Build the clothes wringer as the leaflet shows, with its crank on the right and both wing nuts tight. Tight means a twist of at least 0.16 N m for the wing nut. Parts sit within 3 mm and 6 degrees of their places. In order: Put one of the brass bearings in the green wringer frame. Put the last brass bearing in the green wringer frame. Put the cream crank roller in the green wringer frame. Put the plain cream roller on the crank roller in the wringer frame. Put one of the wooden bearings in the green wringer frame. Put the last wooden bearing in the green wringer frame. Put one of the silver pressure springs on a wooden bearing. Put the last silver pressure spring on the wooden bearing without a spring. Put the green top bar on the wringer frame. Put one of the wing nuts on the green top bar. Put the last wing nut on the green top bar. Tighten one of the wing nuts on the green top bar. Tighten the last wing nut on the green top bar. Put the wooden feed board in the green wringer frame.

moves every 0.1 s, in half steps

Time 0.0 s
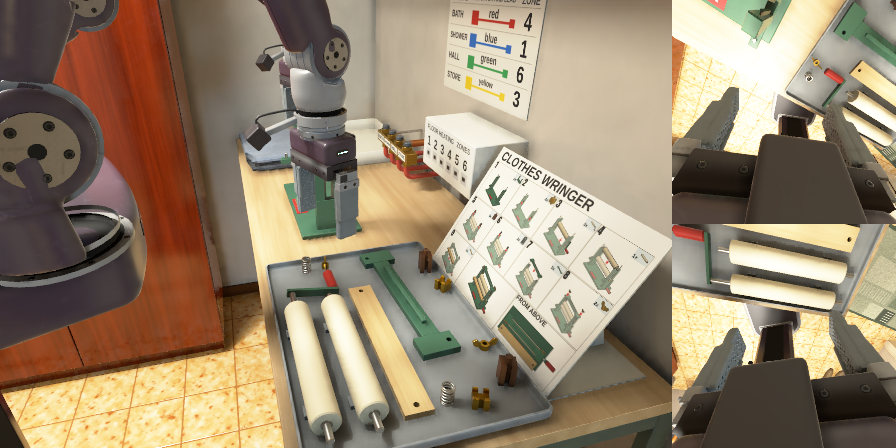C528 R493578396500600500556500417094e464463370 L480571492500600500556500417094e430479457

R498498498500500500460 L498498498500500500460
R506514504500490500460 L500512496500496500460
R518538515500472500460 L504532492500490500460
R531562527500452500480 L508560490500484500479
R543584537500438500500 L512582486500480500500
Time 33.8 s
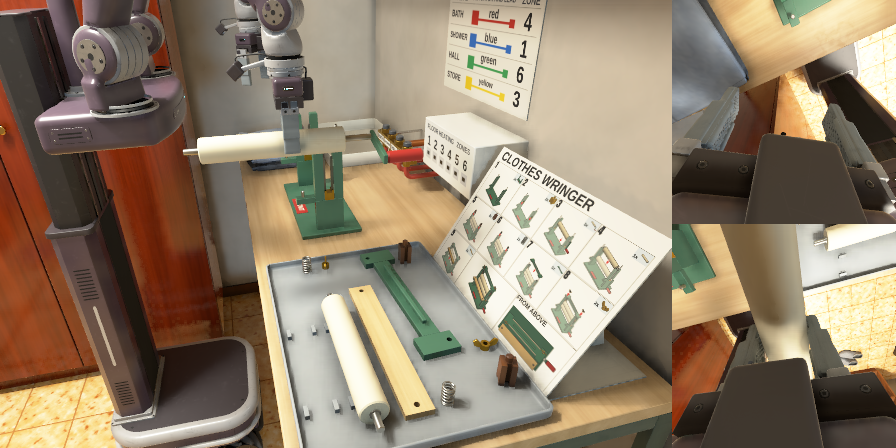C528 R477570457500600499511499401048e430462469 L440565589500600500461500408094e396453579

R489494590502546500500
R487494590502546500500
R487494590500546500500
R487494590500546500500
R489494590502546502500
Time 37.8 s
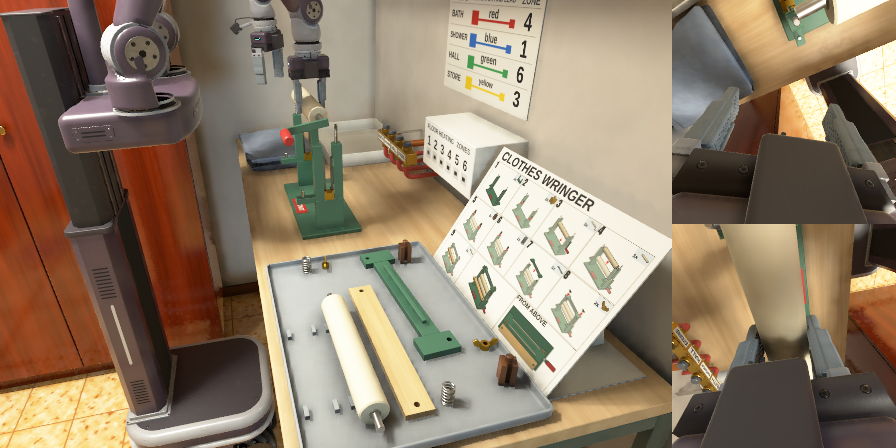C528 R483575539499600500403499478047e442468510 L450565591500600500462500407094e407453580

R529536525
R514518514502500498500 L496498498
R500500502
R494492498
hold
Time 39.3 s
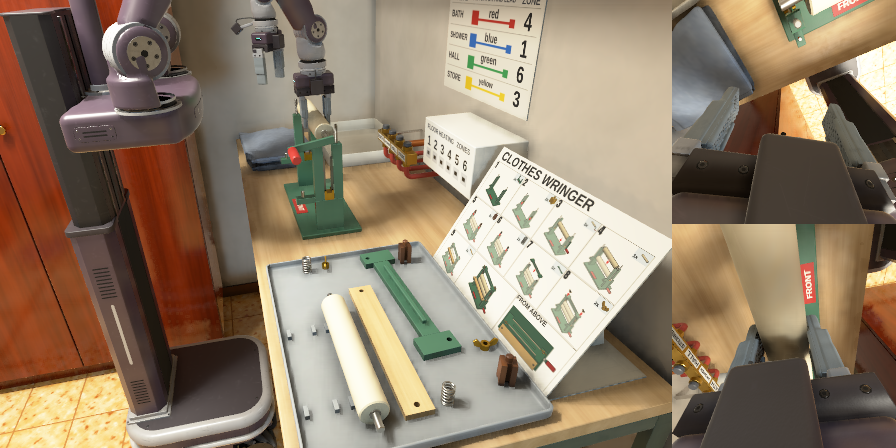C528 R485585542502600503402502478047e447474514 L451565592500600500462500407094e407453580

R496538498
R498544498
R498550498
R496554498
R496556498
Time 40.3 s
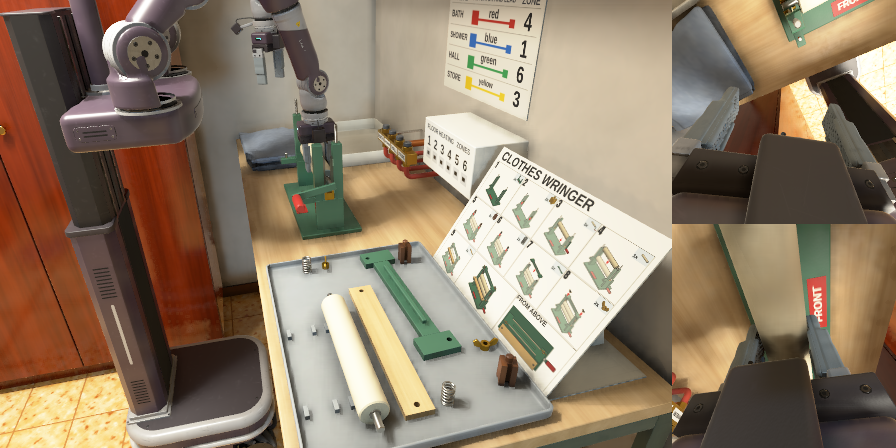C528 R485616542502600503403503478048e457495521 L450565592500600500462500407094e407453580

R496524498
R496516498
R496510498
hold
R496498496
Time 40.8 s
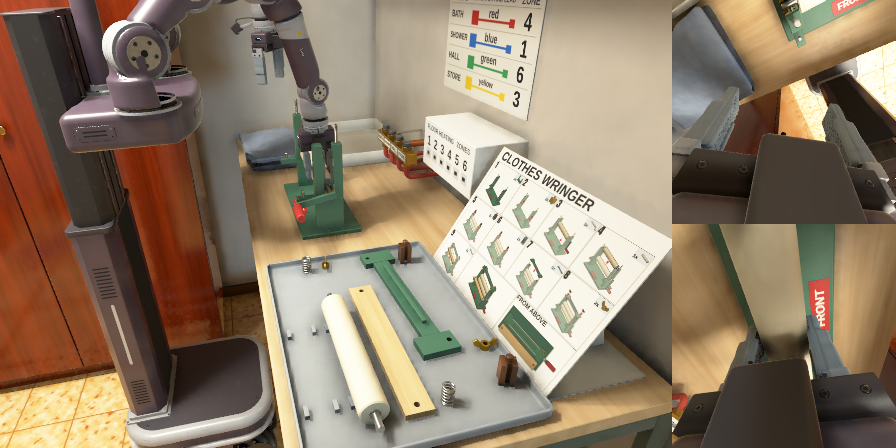C528 R485620542502600504403503478048e459499522 L450565592500600500462500407094e407453580

hold
hold
R496504498498500500518
hold
hold
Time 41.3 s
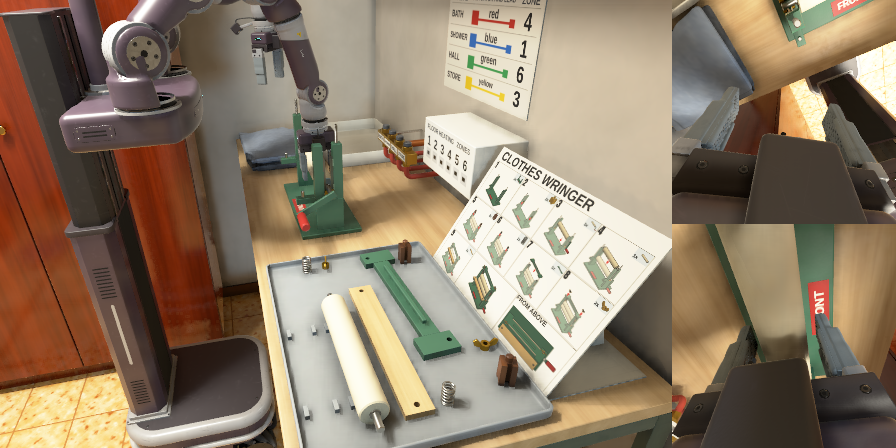C528 R484620542502600503403503478066e459500522 L450565592500600500462500407094e407453580

R498498498
R498486498
R498466498
R496442496500498500500
R492424490500492500500
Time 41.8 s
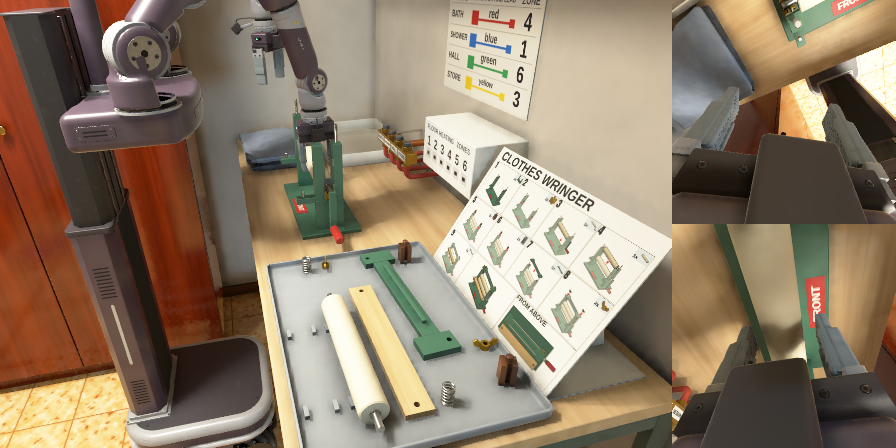C528 R484611542502600503403503477066e457494521 L450565592500600500462500407094e407453580

R483416476500480500493
R471416459498464500500
R460418445498450502500
R456418435498442502500
R456424429498438502500
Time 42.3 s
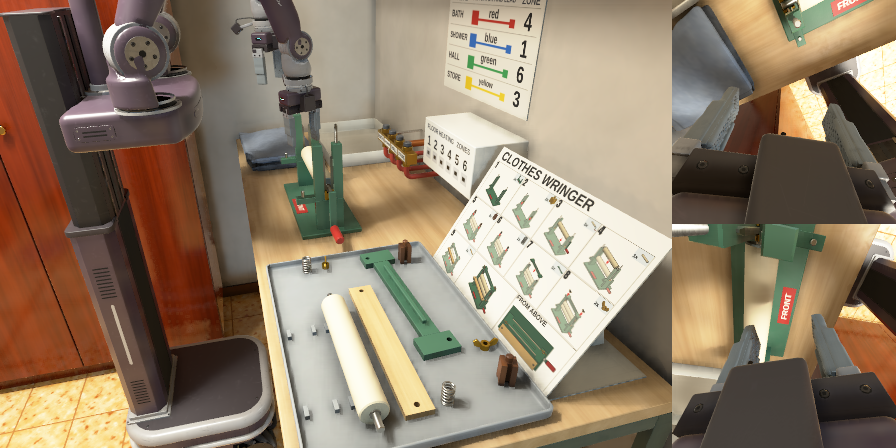C528 R476589529502600504420504440059e446474510 L450565592500600500462500407094e407453580

R458432425498438502500
R468448415498438502500
R483470402496438500500
R493488392496438500500
R499496388498438502500
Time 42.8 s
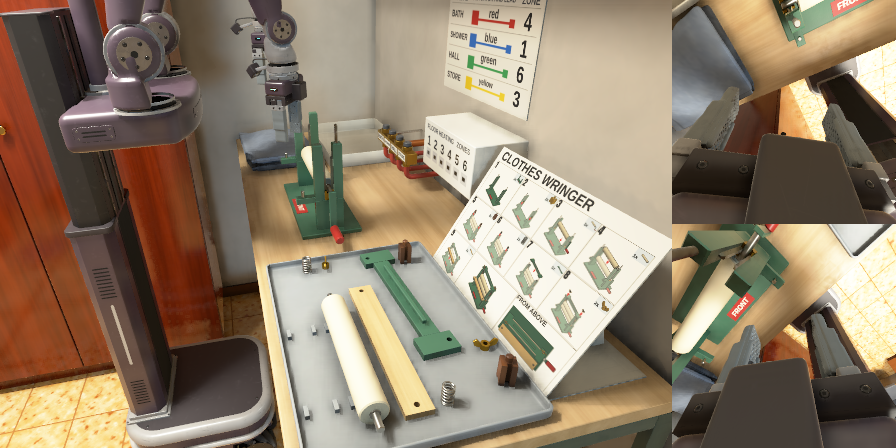C528 R471580504501600503466503406059e437463494 L450565591500600500462500407094e407453580

R501498386498438500500
R501500386496438500500
R503502386496438500500
R505504386496436498500
R507510388496438498500
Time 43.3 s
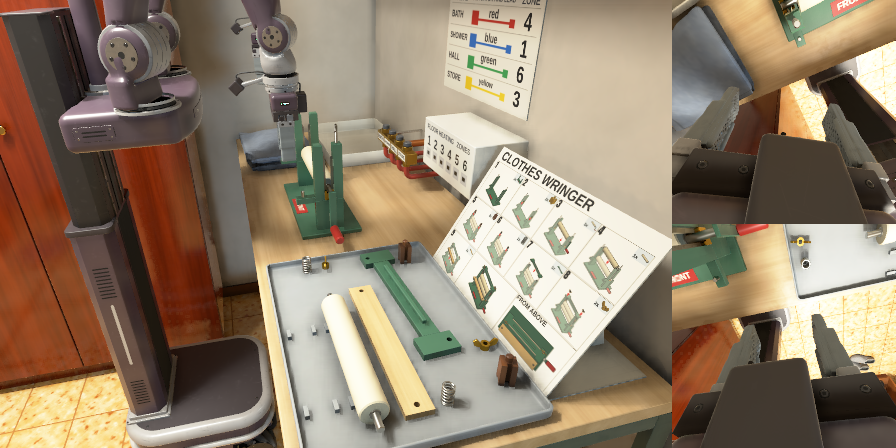C528 R472581474500600503524503403059e438463478 L450565591500600500462500407094e407453580

R513520390496438498500
R519528393496438498500
R523534395496438498500
R523536395496438500500
R523538395496438498500
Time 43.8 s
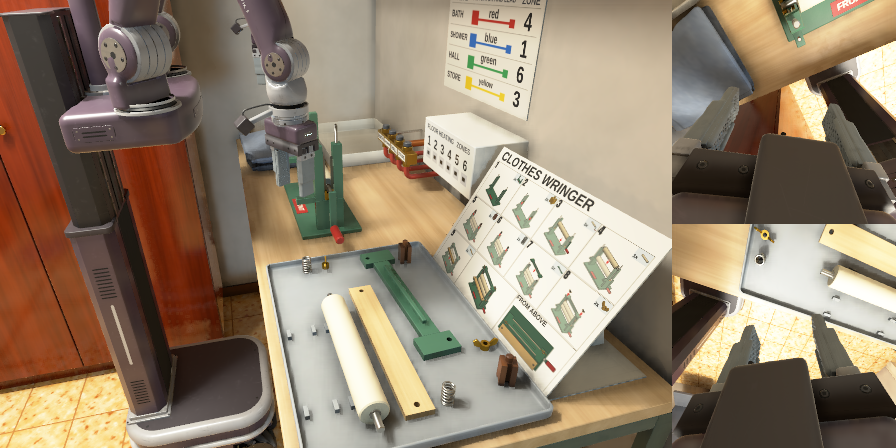C528 R479589446500600502573502432059e446471462 L450565591500600500462500407094e407453580

R523538395498438498500
R523536395498438498500
R523536395498438498500
R523536395496438496500
R523538397496438496500
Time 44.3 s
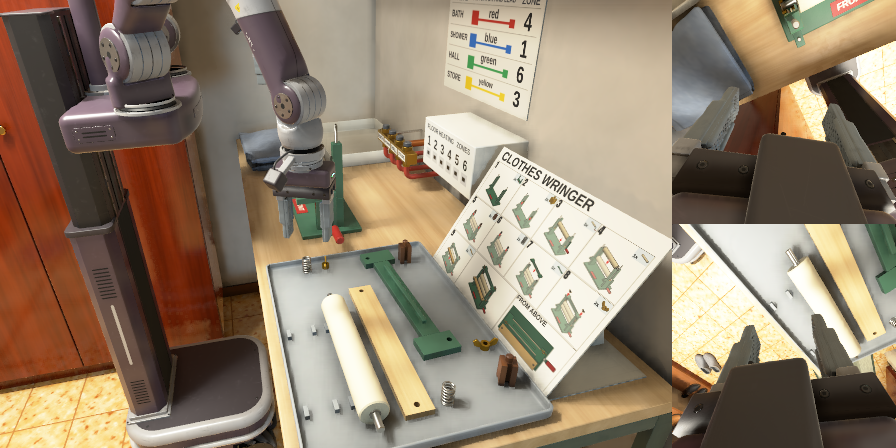C528 R485598421500600502597500477059e452485444 L451565591500600500462500407094e407453580

R523538397498438498500
R519532407498444498500
R516526426498456498500
R511516452498470498500
R501506478
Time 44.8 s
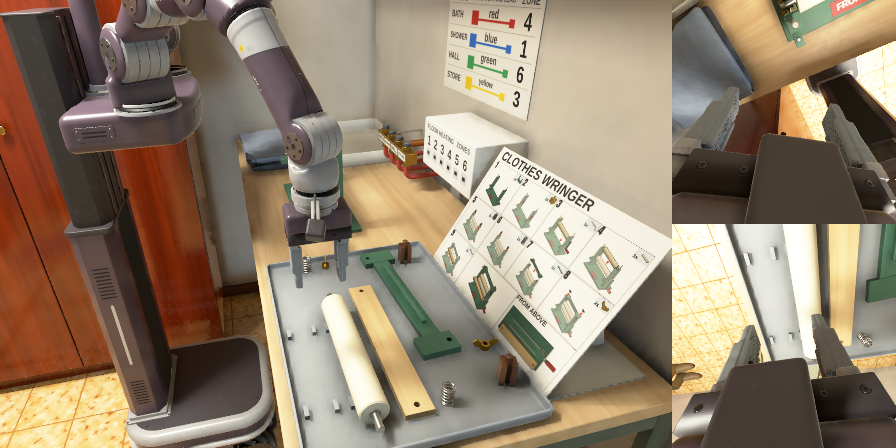C528 R490607399500600502597500522059e454500432 L451565591500600500462500407094e407453580

hold
R496498502498500498500
R498498502
hold
B504500500
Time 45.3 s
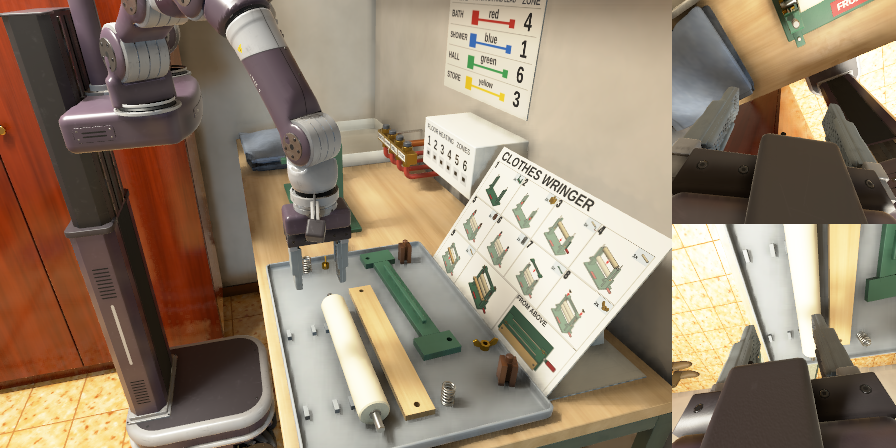C528 R490607398501600501597499523059e454500432 L451565591500600500462500407094e407453580

B514501500
R500498502 B523502500
B524502500
B515501500
hold
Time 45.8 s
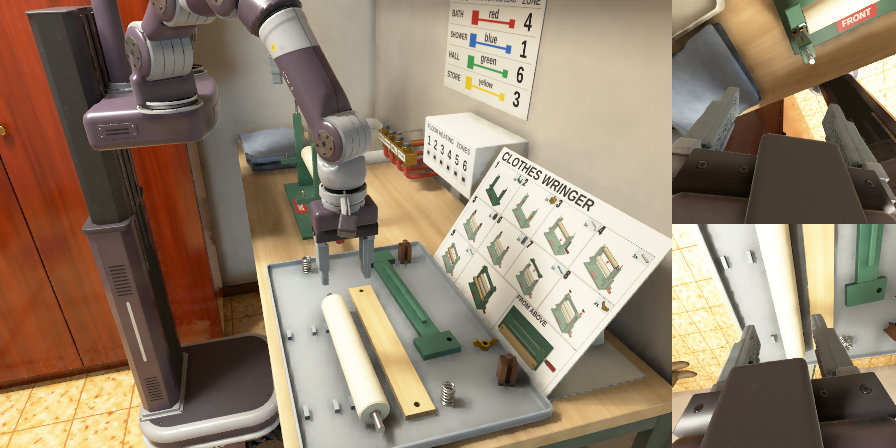C528 R501607402500600501597500523059e463500434 L462565595499600500462500407094e416453583

hold
hold
hold
hold
hold
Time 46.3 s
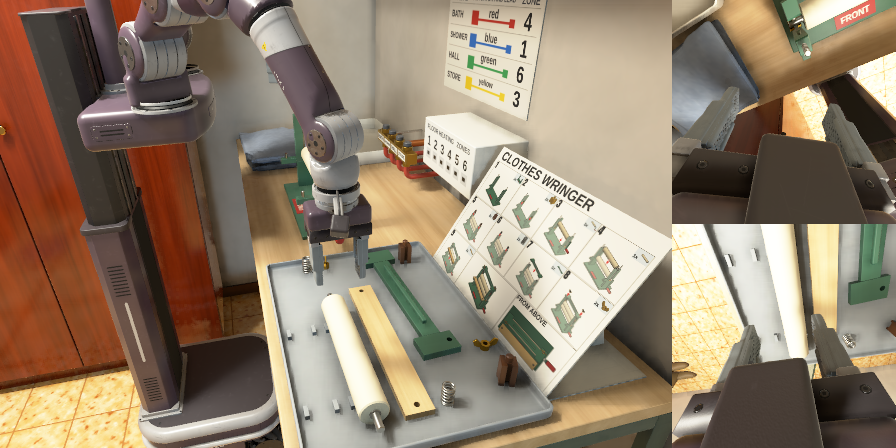C528 R499607401501600501597499523059e462500434 L459565594500600500462500407094e416453583

hold
hold
hold
R498518500
R502542502
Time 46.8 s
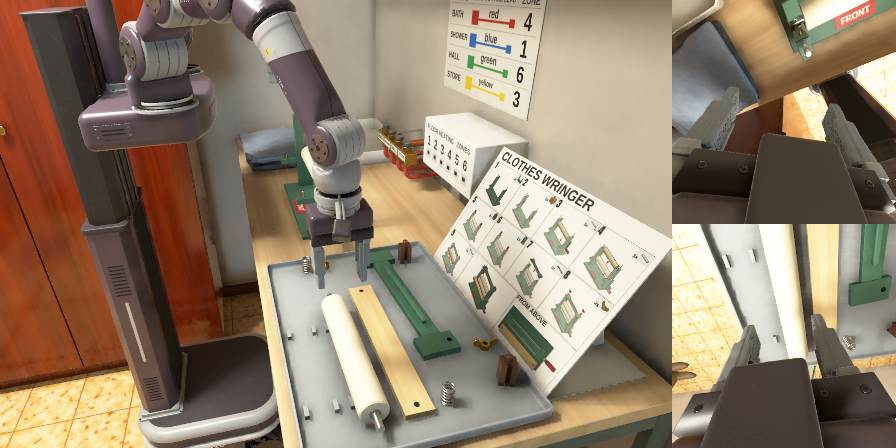C528 R499610401501600501597499523059e463502434 L459564594500600500462500407094e416453583

R506566502498500500500
R506580502
R504582502
R500576502
R498568502
